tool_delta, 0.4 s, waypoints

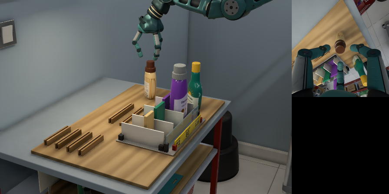R 20 458 1556, 0 100 0, 100 0 -10, 61, tips 0 -39 152, 34 19 152, -33 19 152. Base. Camera 1519, 0 38 92, 100 0 0

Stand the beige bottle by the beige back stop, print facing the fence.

R499499525500500501491t500506500i495497500m505497500 B500500500
